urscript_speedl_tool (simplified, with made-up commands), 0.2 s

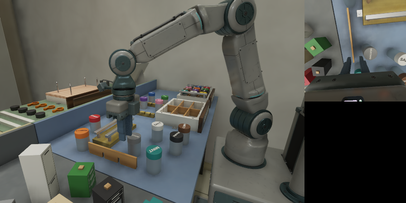R -81 252 451, 1 100 1, 43 -1 90, 25. Base. Camera 363, 0 30 95, 100 -2 0

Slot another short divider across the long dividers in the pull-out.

speedl(in_tool([0.015, -0.042, 0.051, 0.00, 0.00, 0.00]), a=5)
rq_move(197)
set_base([0.000, 0.000, 0.00])
